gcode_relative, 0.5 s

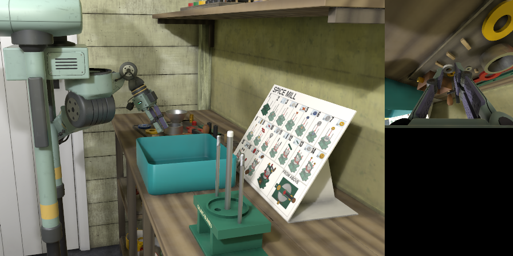R 495 300 63, 45 -22 -86, 56 82 9, 23. Base. Camera 193 -1147 448, 28 93 -25, 96 -28 1

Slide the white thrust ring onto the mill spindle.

G91 G1 X14.8 Y-93.2 Z68.7 A-0.1 B-0.1 C3.3 S14.6
